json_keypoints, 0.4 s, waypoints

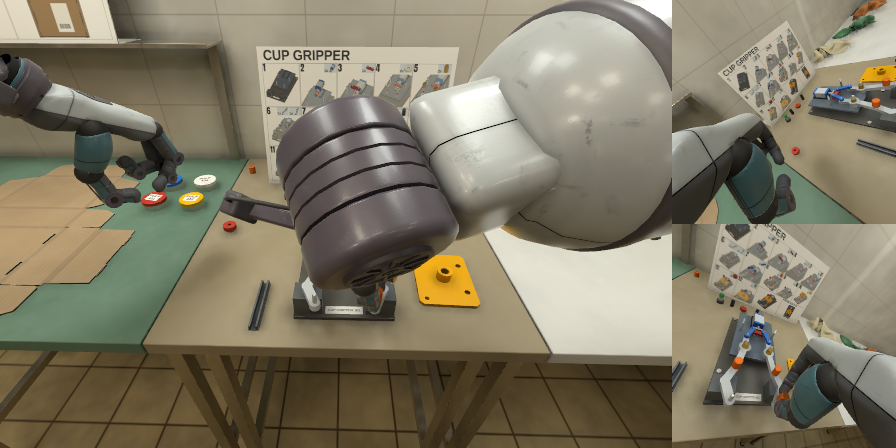R 537 -44 82, 4 -2 -100, 90 -44 5, 0, tips 21 44 153, 24 74 155, 9 55 79. L 663 297 144, 0 0 -100, -86 50 0, 8, tips 24 -38 134, 26 -78 135, 8 -54 93. Base. Camera 266 2 390, 80 2 -60, 2 -100 0
{"right": {"points": [532.0, -41.6, 201.6, 528.2, -39.0, 81.3, 546.5, -48.0, 82.2], "thumb": [21.4, 43.8, 153.0], "index": [24.0, 73.8, 154.9], "middle": [8.6, 55.4, 78.9]}, "left": {"points": [663.0, 297.1, 263.9, 650.8, 304.0, 143.9, 674.8, 290.1, 143.9], "thumb": [24.3, -38.2, 133.6], "index": [26.1, -78.3, 135.4], "middle": [8.3, -54.3, 92.6]}, "base": [0.0, 0.0, 0.000]}

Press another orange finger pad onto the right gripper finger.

{"right": {"points": [532.6, -41.7, 199.2, 528.8, -39.2, 78.9, 546.7, -47.9, 79.8], "thumb": [24.7, 55.7, 149.3], "index": [26.0, 61.7, 150.9], "middle": [8.6, 56.2, 78.9]}, "left": {"points": [663.2, 297.0, 264.5, 651.0, 303.9, 144.5, 675.1, 289.8, 144.5], "thumb": [24.2, -38.2, 133.6], "index": [26.1, -77.9, 135.3], "middle": [8.1, -54.5, 92.8]}}
